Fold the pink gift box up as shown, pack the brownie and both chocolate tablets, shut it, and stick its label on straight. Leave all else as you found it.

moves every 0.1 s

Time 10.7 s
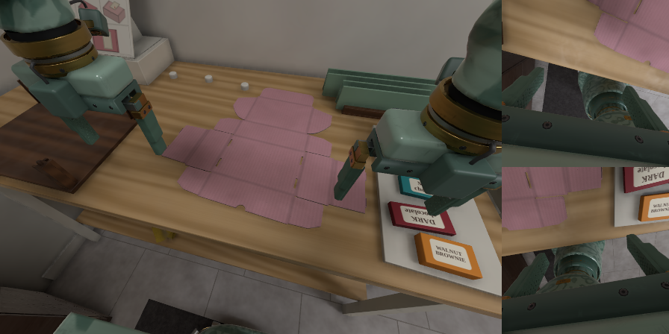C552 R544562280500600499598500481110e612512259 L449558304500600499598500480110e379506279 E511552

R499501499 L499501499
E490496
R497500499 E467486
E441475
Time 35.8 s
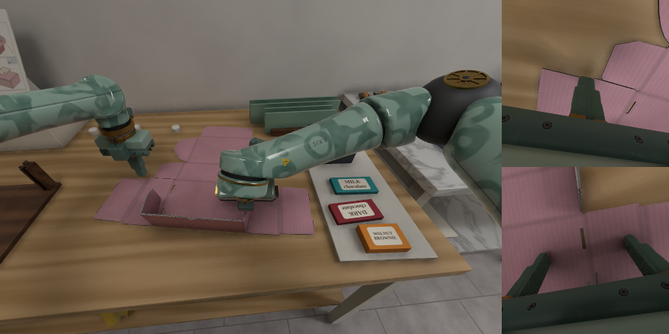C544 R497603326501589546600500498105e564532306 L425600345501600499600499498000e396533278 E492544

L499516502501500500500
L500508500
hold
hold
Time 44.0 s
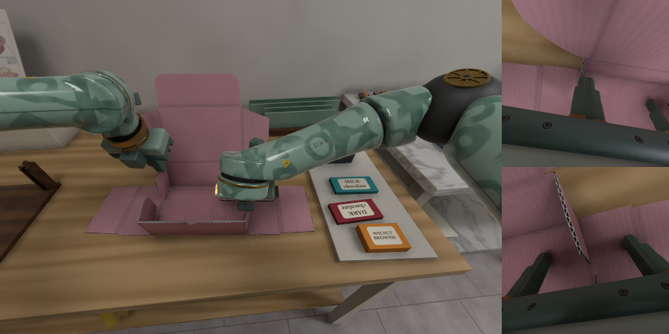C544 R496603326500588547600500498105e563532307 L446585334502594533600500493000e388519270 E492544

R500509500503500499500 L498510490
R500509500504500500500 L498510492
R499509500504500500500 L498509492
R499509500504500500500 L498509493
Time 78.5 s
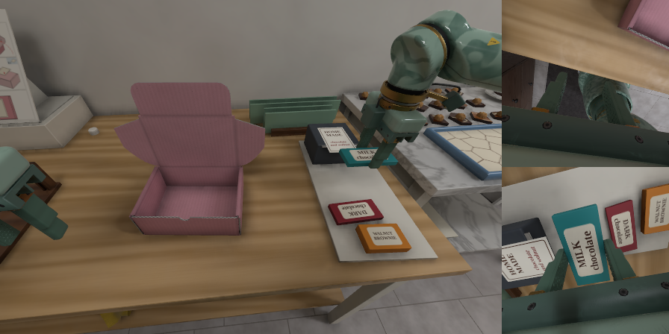C544 R563573332499600501509501400051e615526280 L427563281500600500599500513050e368510234 E492544

R463470485499476499500
R452490481500469499500
R446503478500465500500
R445508477500464501500
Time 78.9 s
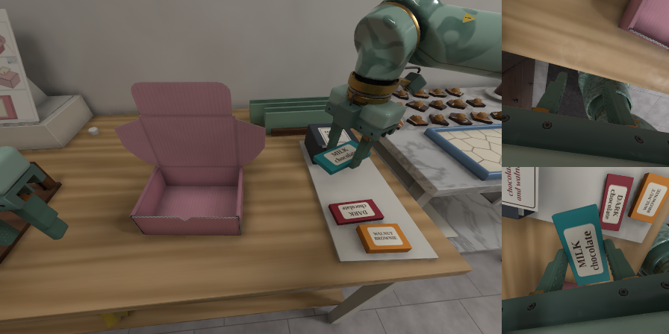C544 R543569324501600500554500416051e606520286 L427563281500600500599500513050e369510234 E492544

R445509478500463501500
R445509478500463500500
R444508480500465500500
R442509484500468500500
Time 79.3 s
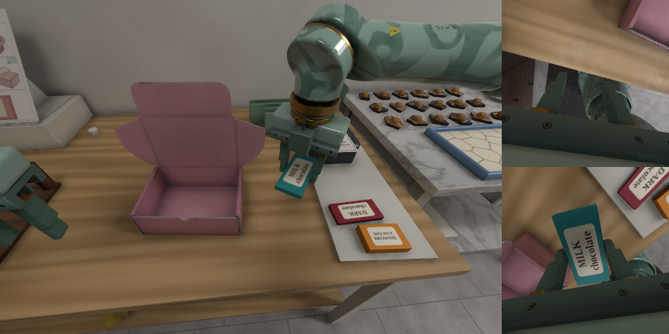C544 R519573316501600501590500456051e591518296 L427563280500600500599500513050e369510234 E492544

R441510491500472501500
R441511498500478501500
R442511504500483501500
R442510507500485501500
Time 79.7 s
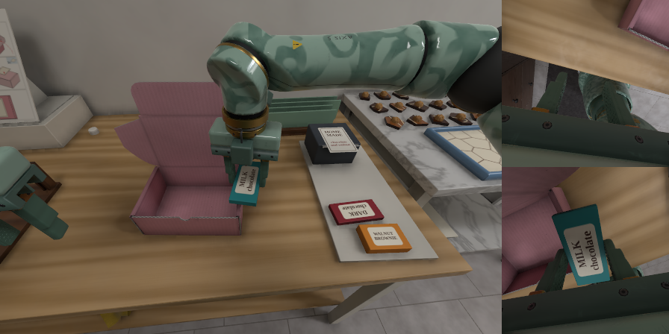C544 R494577316501600500599499486051e567519303 L427563280500600500599500513050e369510234 E492544

R447510507500487501500
R456509505501490501500
R470506504501494501500
R487503502
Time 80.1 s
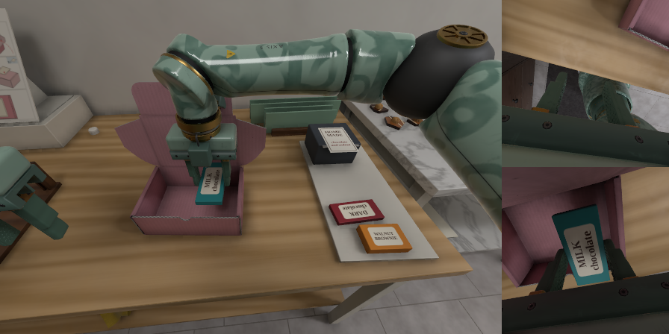C544 R478580318500600500600500499051e549520304 L427563280500600500599500513050e369510234 E492544

hold
hold
hold
R498520501
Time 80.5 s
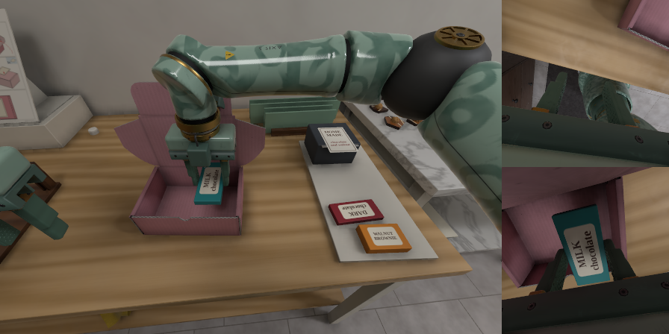C544 R478581318499600500600501499051e548521304 L427563280500600500599500513050e369510234 E492544

R498540503500501500500
R499544503
R500539503
R500529501
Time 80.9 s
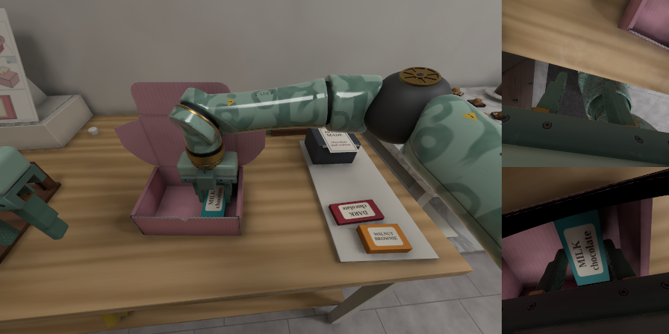C544 R478599320500600499600500498051e548531305 L427563280500600500599500513050e369510234 E492544

R499520500
R499514500
R499509499
R499504499
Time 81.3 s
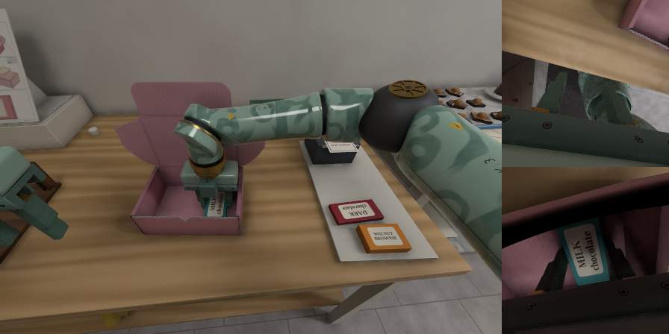C544 R478604320500600500600500498051e547535306 L427563280500600500599500513050e369510234 E492544

hold
hold
hold
R499501499
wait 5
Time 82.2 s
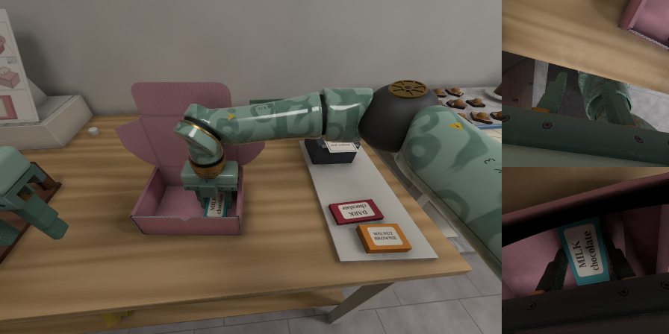C544 R478604320500600500600500498051e547535306 L427563281500600500599500513050e369510234 E492544

hold
hold
R499501499500500500518
hold
hold
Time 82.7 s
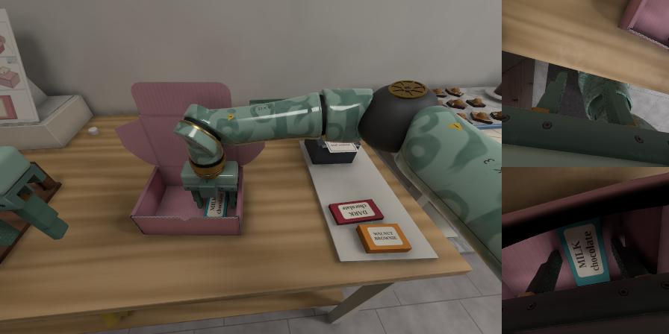C544 R478604320500600500600500498069e547535306 L427563280500600500599500513050e369510234 E492544

hold
R500494499
R500471499
R500449498
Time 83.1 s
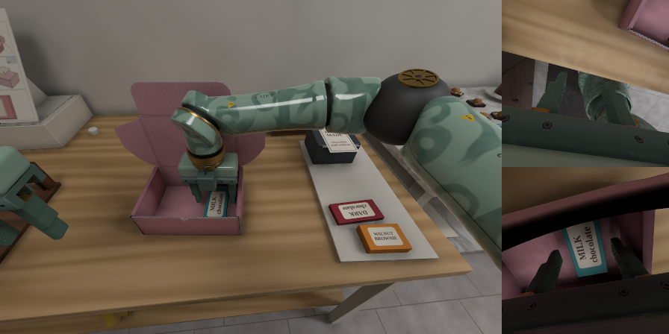C544 R478595320499600500600501498069e548531305 L427563280500600500599500513050e369510234 E492544

R506442496500502499500
R517447494500505499500
R536464491500509500500
R552481489500513500500
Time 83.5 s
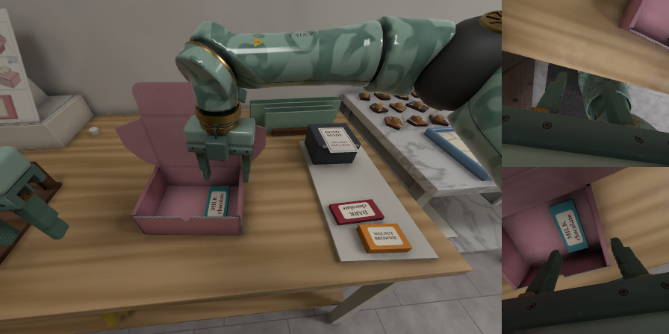C544 R489576318499600501599501488069e557518304 L427563281500600500599500513050e369510234 E492544

R560493487499515500500
R561498485499517500500
R561500484499522499500
R561500483499527499500e562510480
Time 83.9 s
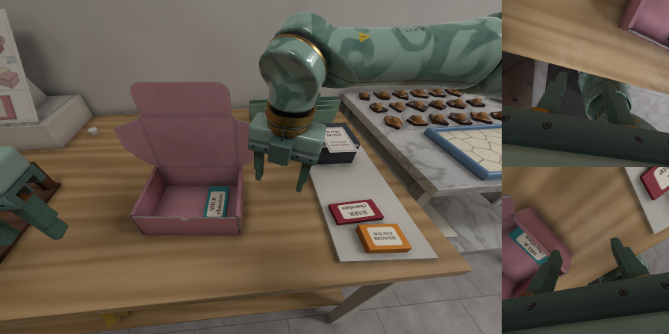C544 R516574312499600500592501460069e583517299 L427563280500600500599500513050e369510234 E492544

R560500482499533499500
R560501481499537499500
R561501481499539499500
R560503480500540499500
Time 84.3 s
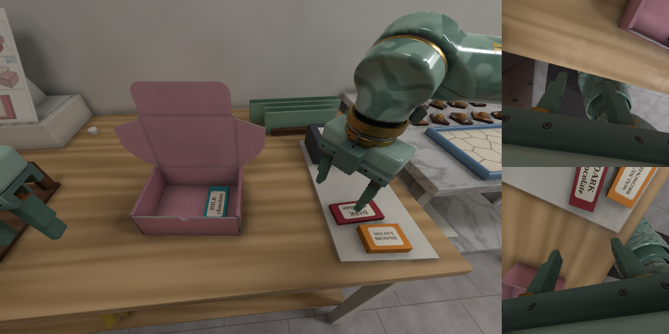C544 R542573304499600501557501418069e608521285 L427563280500600500599500513050e368510234 E492544

R558509480499539499500
R556515482499537499500
R547518485499532499500
R534517488499524499500
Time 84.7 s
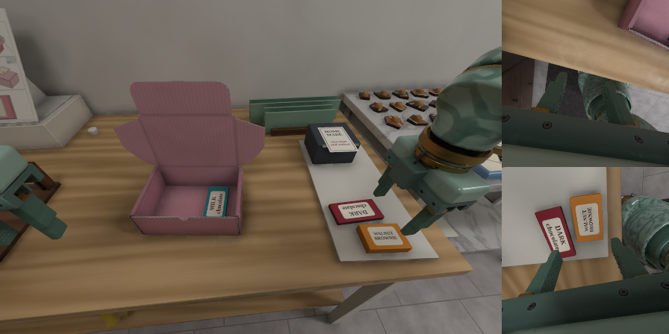C544 R562578298499600500514501401069e626530265 L427563280500600500599500513050e368510234 E492544

R518512492500513499500
hold
hold
hold
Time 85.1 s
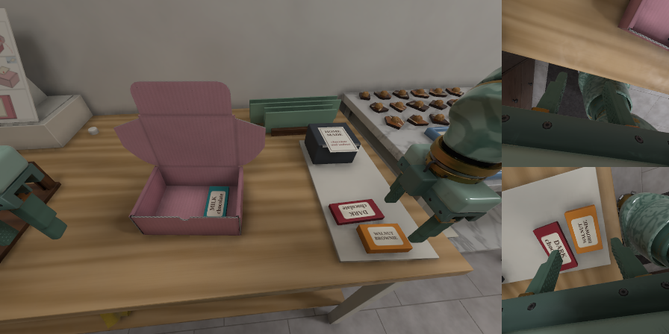C544 R567581296500600500503500400069e629533260 L427563280500600500599500513050e369510234 E492544

R500517499500500500492
R500533499
R499534499
R498526499
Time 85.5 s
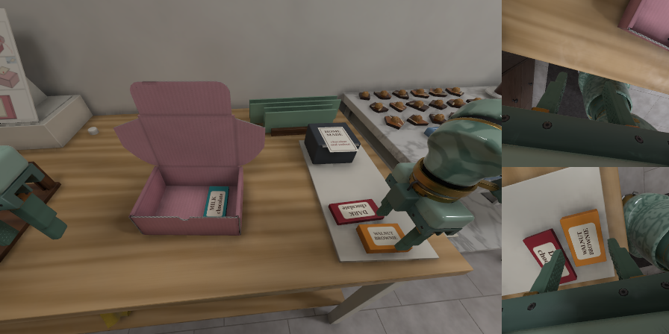C544 R567592296500600500502500400061e629536259 L427563280500600500599500513050e368510234 E492544

R499520499
R499515499
R499513499
R499512498
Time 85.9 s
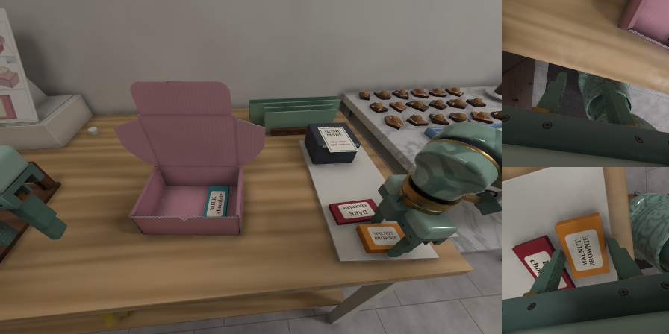C544 R567599296500600500503500400061e629538260 L427563280500600500599500513050e368510234 E492544

R499509499
R499506499
R499503499
hold
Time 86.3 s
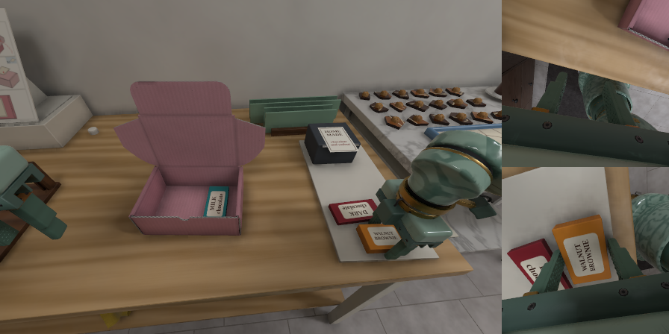C544 R567601296500600500503500400061e629539260 L427563280500600500599500513050e368510234 E492544

hold
R499500499500500500486
hold
hold
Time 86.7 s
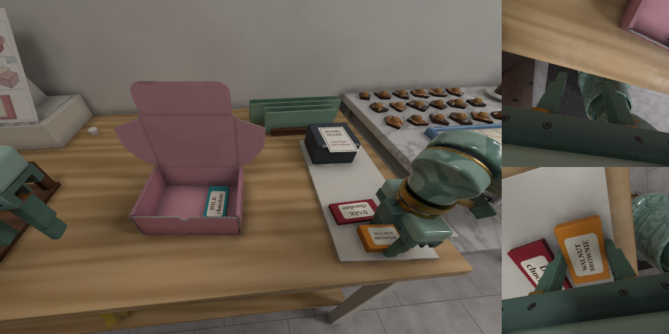C544 R567601296500600500503500400051e629539260 L427563280500600500599500513050e368510234 E492544

hold
R499486499
R499460499e501488497
R494443500500497500500e496481504
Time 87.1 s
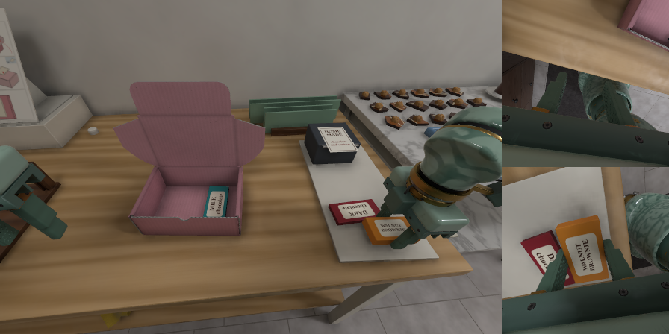C544 R567593296500600500503500400049e629536259 L427563280500600500599500513050e368510234 E492544

R485441502500491500500
R469453507500481500500
R452474513500471499500
R441490517500463499500
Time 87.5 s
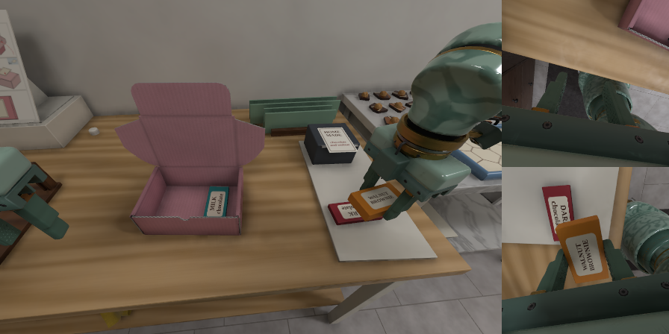C544 R552574301500600500536500407049e621527273 L427563281500600500599500513050e368510234 E492544

R437498517500460500500
R437501516500460500500
R437501516500460500500
R436502516501462501500
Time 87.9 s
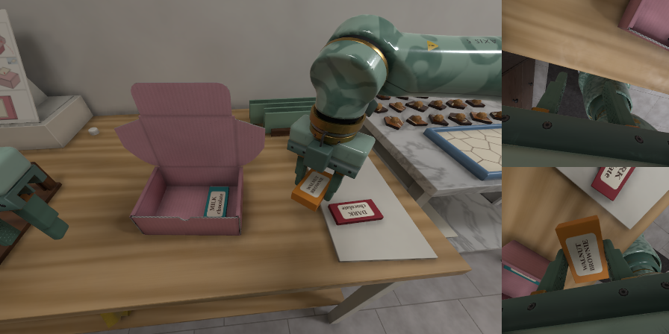C544 R525574309501600500583499444049e598520293 L427563281500600500599500513050e369510234 E492544

R436503515501466501500
R436505512500474501500
R435506509500481501500
R435507508501486501500
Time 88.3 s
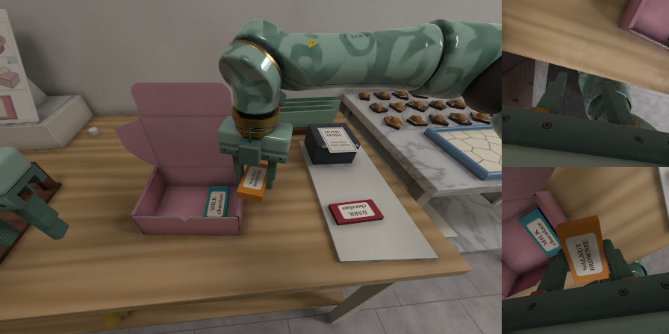C544 R497576314500600499597499477049e571519303 L427563281500600500599500513050e369510234 E492544

R435508507501489501500
R436508506501490500500
R436508506501490500500
R440507506501491501500
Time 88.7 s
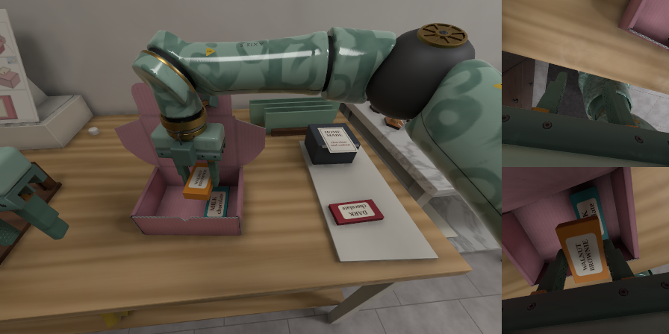C544 R470579317501600499600499492049e543520303 L427563281500600500599500513050e369510234 E492544

R449506505501493501500
R466505503501495501500
R485503501
hold
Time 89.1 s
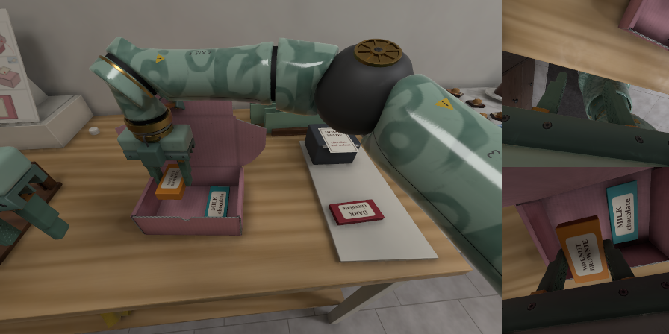C544 R459580318500600500600500498049e527522298 L427563281500600500599500513050e369510234 E492544

hold
hold
R498500499
R498503499
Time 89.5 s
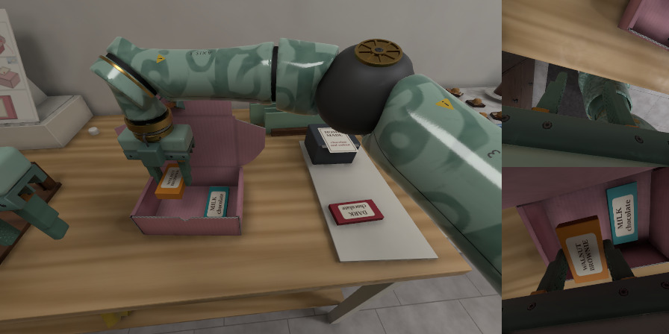C544 R458580319500600500600500498049e527522298 L427563281500600500599500513050e369510234 E492544

R499519500
R499537502
R499543503
R499538502
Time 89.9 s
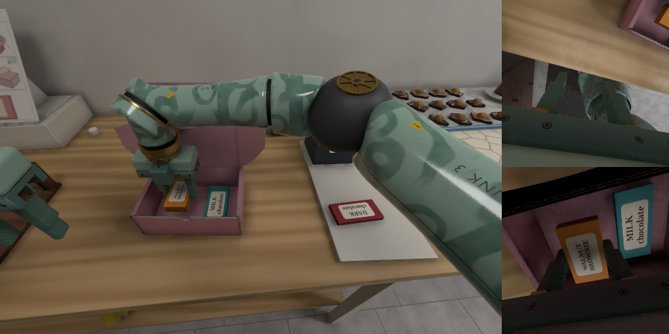C544 R458595320500600500600500498049e527530299 L427563281500600500599500513050e369510234 E492544

R500529500
R500521500501499500500
R500513500
R499509499
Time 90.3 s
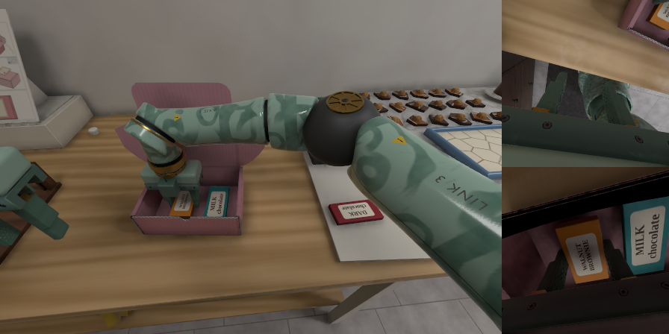C544 R458603320500600500600500499049e526536300 L427563281500600500599500513050e369510234 E492544

hold
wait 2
R499501499
R499501499500500500517
hold
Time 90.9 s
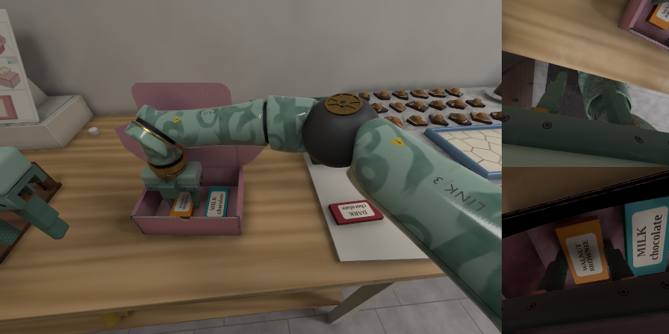C544 R458604320500600500600500499059e526536300 L427563281500600500599500513050e369510234 E492544

hold
hold
R500496499
R500475499
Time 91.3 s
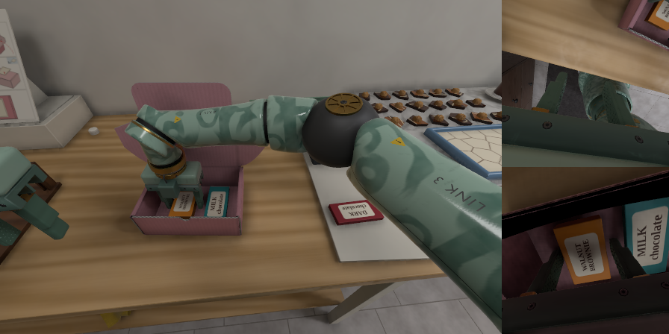C544 R458603320500600500600500499066e526536300 L427563281500600500599500513050e369510234 E492544

R500452498
R505442498500501500500
R514445496500503500500
R532462494499505500500
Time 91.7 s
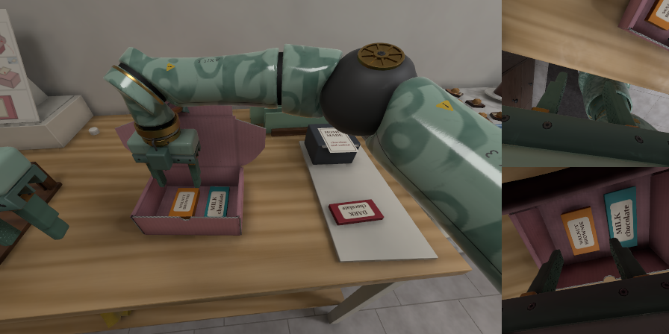C544 R461581320500600501600500497066e531522300 L427563281500600500599500513050e369510234 E492544

R549479493499507500500e556488513
R558491492500508500500
R560498491500509499500
R560500490499509499500
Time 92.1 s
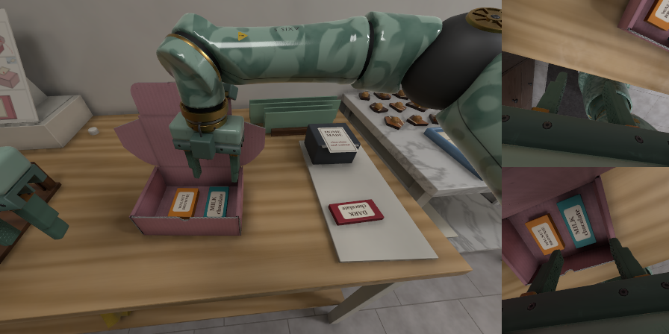C544 R481574317499600501599501487066e556517303 L427563280500600500599500513050e369510234 E492544

R560500490499510499500
R560500491499512499500
R561501493499516499500
R561501495499525499500
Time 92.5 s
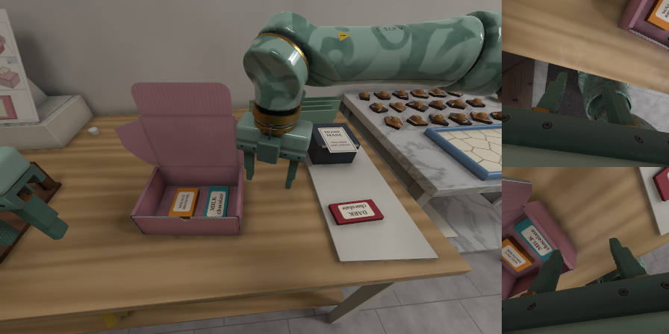C544 R508574314499600500596501471066e582517299 L427563280500600500599500513050e369510234 E492544

R560501497500533499500
R561501498500539499500
R561502499499542500500
R560507499499542500500
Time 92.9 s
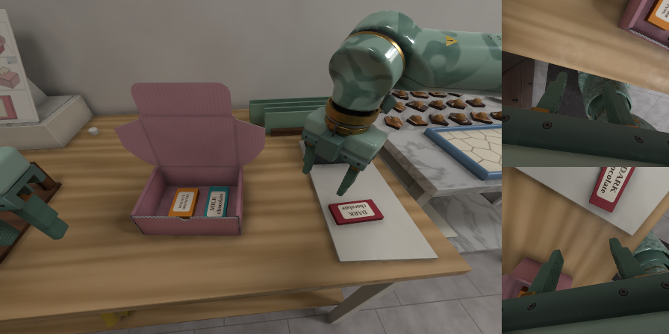C544 R534574313499600501569501428066e605520288 L427563281500600500599500513050e368510234 E492544

R557513499499541499500
R547518499499534499500
R535519499500526499500
R519513499500515499500
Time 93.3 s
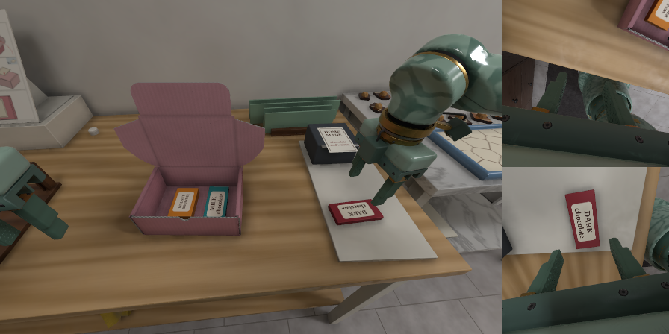C544 R558580313499600500517501402066e620528275 L427563281500600500599500513050e368510234 E492544

hold
hold
R499501499
hold
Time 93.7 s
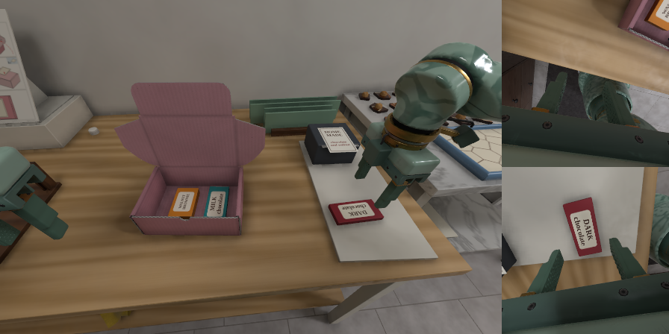C544 R560581313500600500513500401066e621529274 L427563281500600500599500513050e369510234 E492544

hold
hold
hold
R500500499
hold
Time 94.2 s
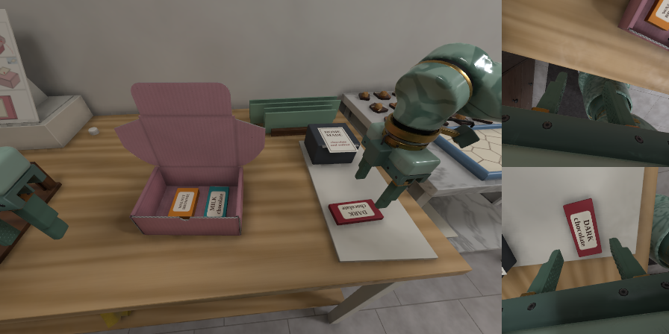C544 R560581313500600500513500401066e621529273 L427563281500600500599500513050e368510234 E492544

hold
hold
R498518499
R498534499
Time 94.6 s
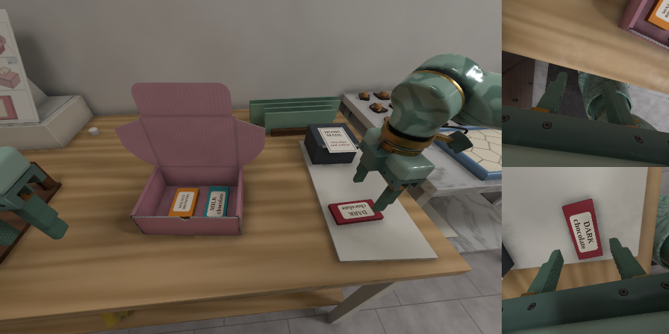C544 R560586313500600500513500401066e621530274 L427563281500600500599500513050e369510234 E492544

R499538499
R500534499
R499526499
R499518499
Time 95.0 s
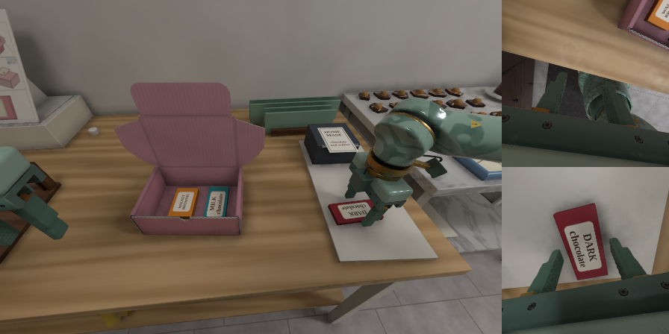C544 R560599313500600500513500401066e621535275 L427563281500600500599500513050e368510234 E492544

R499511499
R499507499
hold
hold
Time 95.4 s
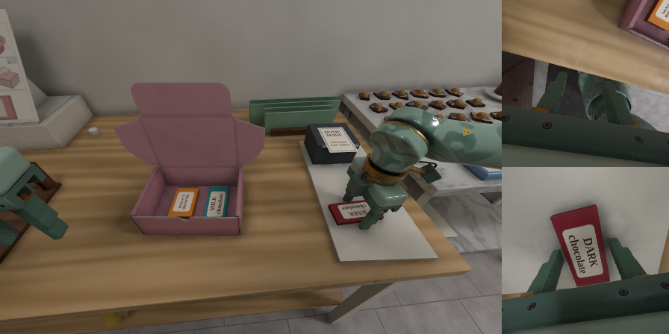C544 R560602313500600500513500401066e621537275 L427563281500600500599500513050e368510234 E492544

hold
hold
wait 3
R499500499500500499483
hold
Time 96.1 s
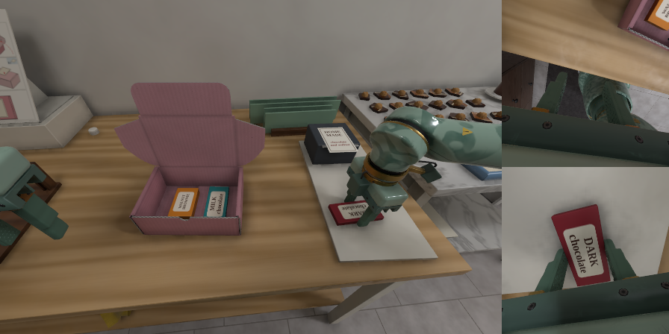C544 R560602313500600500513500401051e621537275 L427563281500600500599500513050e368510234 E492544

hold
R499500499500500500495
R499485498
R499459498
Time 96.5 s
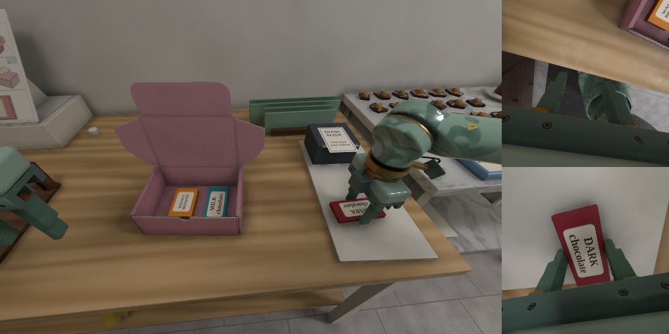C544 R560597313500600500513500401052e620536275 L427563281500600500599500513050e368510234 E492544

R494442498500497500500
R485439498500491500500
R470453498500480500500
R451475499500467500500
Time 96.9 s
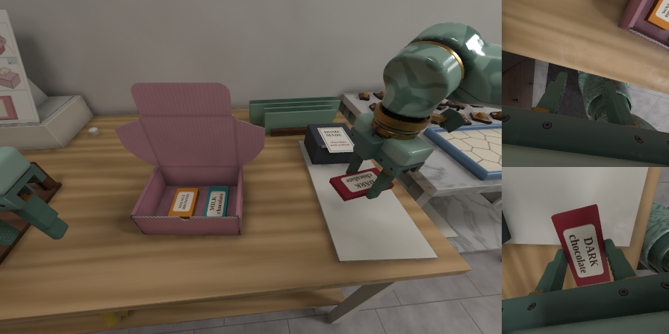C544 R551575313500600500534500406052e617526278 L427563281500600500599500513050e368510234 E492544

R438491499500458500500
R435498498500455500500e453487535
R435501498500456500500e450489531
R435502499500459501500e447492527
